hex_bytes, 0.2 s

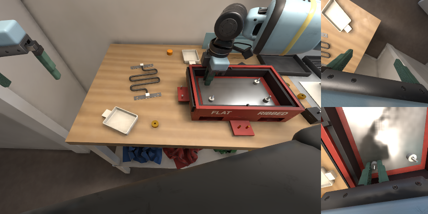R 186 362 383, 0 100 1, -2 1 -100, 16. L -336 230 254, -1 100 0, -97 -1 -24, 110. Base. Head -14 55. Camera 423, 0 82 57, 100 0 0

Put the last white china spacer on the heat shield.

8007F4835800800800FFF800800800800800800000800800800800800
